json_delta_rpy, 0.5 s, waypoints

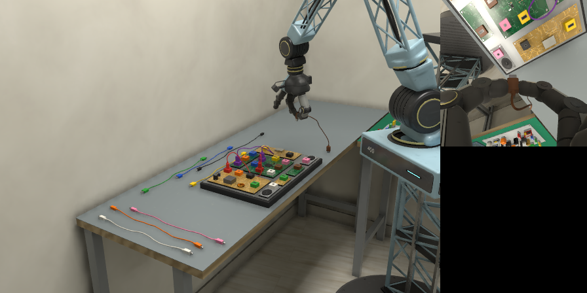R 262 -412 212, -11 -3 -99, 6 -100 3, 10, tips 0 -19 157, 30 126 155, 0 15 159, -30 126 156. Base. Camera 1036 1105 739, -27 -89 -36, -95 30 -3

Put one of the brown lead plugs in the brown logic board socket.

{"arm": {"position": {"x": 98.9, "y": 54.0, "z": -101.4}, "rotation": {"roll": -1.8, "pitch": 15.1, "yaw": 32.7}, "grip": 0.00, "thumb": {"thumb_x": 0.0, "thumb_y": 22.1, "thumb_z": -14.5}, "index": {"index_x": 0.0, "index_y": 0.3, "index_z": -0.3}, "middle": {"middle_x": 0.0, "middle_y": -33.7, "middle_z": -25.4}, "ring": {"ring_x": 0.0, "ring_y": 0.2, "ring_z": -0.2}}, "base": {"forward": -0.1, "left": 0.0, "turn_left": 0.0}}
